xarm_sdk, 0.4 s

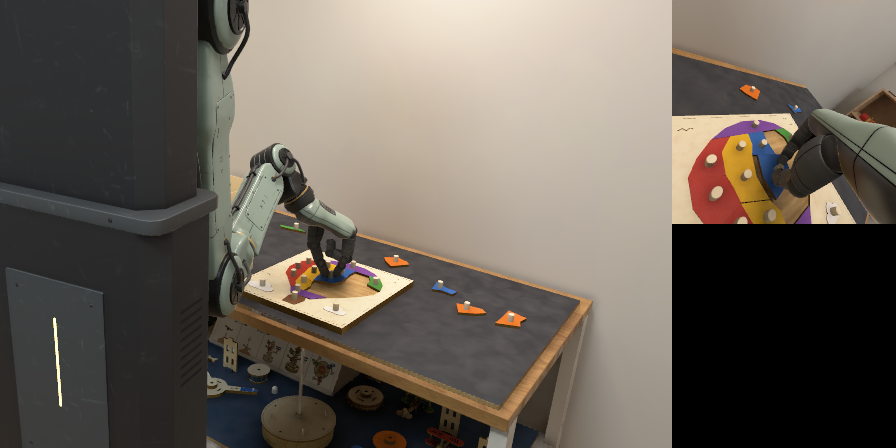R 529 -51 53, 2 -4 -100, 44 -89 5, 0, tips 20 42 148, 22 68 150, 8 54 78, -13 50 69. Base. Camera -655 -477 579, 89 32 -32, 36 -93 8
arm.set_servo_cartesian([528.8, -51.5, 52.6, 177.3, -0.1, 26.4])
arm.set_gripper_position(0)
arm.move_thumb(19.6, 42.0, 148.2)
arm.move_index(21.8, 68.5, 150.0)
arm.move_middle(8.3, 53.6, 78.0)
arm.move_ring(-13.2, 50.5, 69.0)
base.move(0.0, 0.0, 0.0)

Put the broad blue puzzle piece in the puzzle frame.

arm.set_servo_cartesian([535.7, -45.9, 45.5, 177.3, -0.2, 26.4])
arm.move_thumb(20.3, 47.5, 147.3)
arm.move_index(22.5, 63.4, 148.8)
arm.move_middle(8.3, 53.7, 78.0)
arm.move_ring(-13.2, 50.5, 68.9)
